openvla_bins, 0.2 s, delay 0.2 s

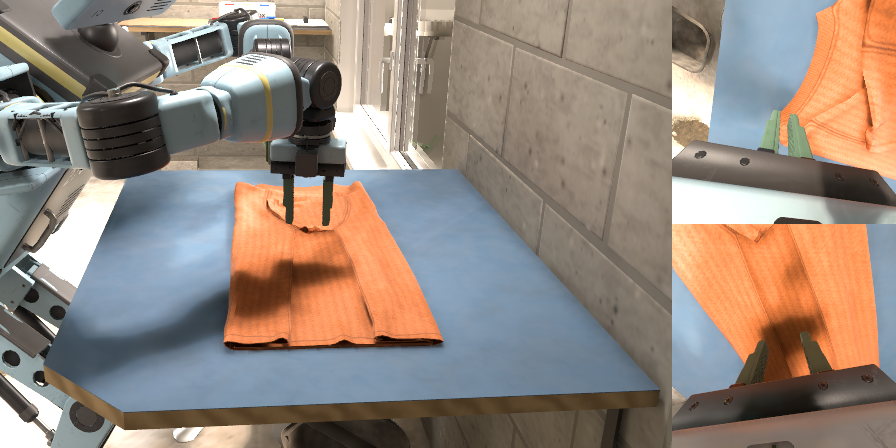R -44 -13 1210, -3 93 36, 100 5 -6, 46. L -133 -139 1614, -3 94 35, 26 34 -90, 12. Base. Camera 1302, 3 -94 -35

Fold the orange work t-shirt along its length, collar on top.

128 128 128 128 128 128 106 128 128 128 128 128 128 28 127 131 128
